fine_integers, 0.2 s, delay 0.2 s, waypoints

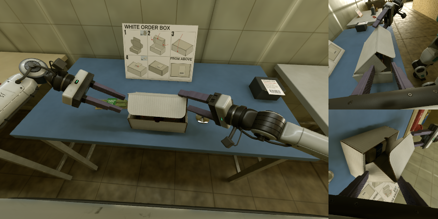R 488 -68 151, 60 72 -35, -3 46 89, 90. L 465 192 152, 2 -84 -54, -100 -2 -1, 53. Base. Head 3 52. Camera 145 4 527, 62 3 -78, 5 -100 0
48818,-6778,15080,4147,21647,13328,8952,46544,19206,15184,16363,-16088,9035,5250,0,0,0,492,9018

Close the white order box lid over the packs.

48773,-6725,15028,4214,21724,13342,8920,47446,10947,18781,17452,-17559,7668,9155,-16,4,-2,542,9009
